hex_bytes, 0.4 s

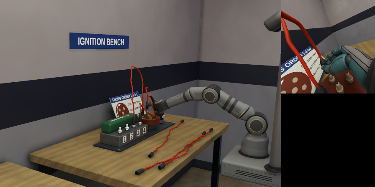R 60 400 1980, -71 31 64, 64 -11 76, 10, tips 14 30 104, 18 54 104, 4 52 106. Base. Camera 556, 1 16 99, 100 -3 0

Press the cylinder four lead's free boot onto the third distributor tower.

76C7F8831800800800FFF800800800800800800800800800800800800
